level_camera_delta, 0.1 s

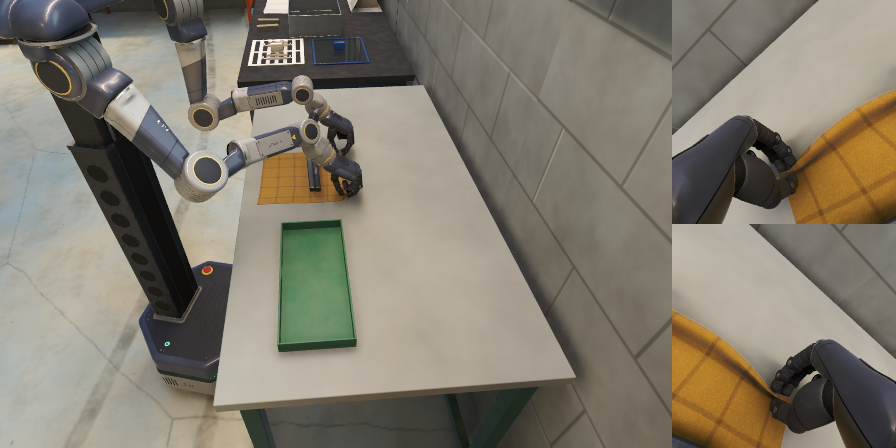R 25 756 945, 0 100 0, 100 0 7, 7, tips 15 32 124, 24 55 125, 6 55 125, -10 41 66, -21 39 60. L 11 756 1160, 0 100 0, -100 0 -7, 7, tips 15 -33 124, 24 -55 125, 6 -55 125, -10 -41 66, -22 -39 60. Base. Camera 1630, -1 68 73, 100 1 0

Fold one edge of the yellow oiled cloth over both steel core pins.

R496502499500500501493t500503500i500495500m500495500r500500499l500500500 L496502500500500500494t500497500i500504500m500505500r500500500l501500500 B500500500
